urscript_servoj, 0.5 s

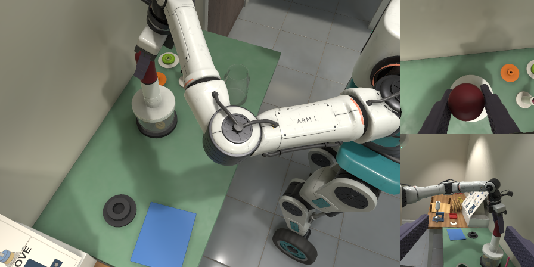R joints 49 35 1 114 -59 84 -20, 373 -109 472, 0 99 -13, 100 0 -1, 128. L joints 97 54 -80 91 -104 92 51, 580 344 249, 36 11 -93, 27 -96 -1, 46. Torso joints 381. Base. Camera 125 742 897, 30 -42 -86, -82 -58 0
servoj([0.8583, 0.6181, 0.0168, 1.9858, -1.0306, 1.4665, -0.3460]) # right
rq_move(0) # right
servoj([1.6854, 0.9365, -1.4036, 1.5890, -1.8084, 1.6027, 0.8975]) # left
rq_move(163) # left
set_torso([0.381])
set_base([0.000, 0.000, 0.0000])

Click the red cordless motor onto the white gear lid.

servoj([1.6835, 0.9390, -1.4027, 1.5936, -1.8094, 1.6001, 0.8996]) # left
rq_move(9) # left
set_base([0.000, 0.000, -0.0003])
